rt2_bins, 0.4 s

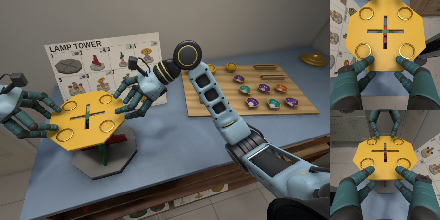R 455 13 1011, 0 81 -58, 100 0 0, 44, tips 19 -30 131, 19 30 131, -19 30 131, -19 -30 131. L 456 209 1004, 1 -50 -86, -100 -1 -1, 44, tips 19 30 131, 19 -30 131, -19 -30 131, -19 30 131. Base. Head -15 49. Camera 129 -20 1346, 63 -17 -76, -27 -96 0

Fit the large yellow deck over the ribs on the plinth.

0 128 128 125 128 128 128 155 128 128 128 128 128 128 128 128 128 128 128 128 128 128 124 128 128 128 155 128 128 128 128 128 128 128 127 128 128 128 128 128 128 128 128 128
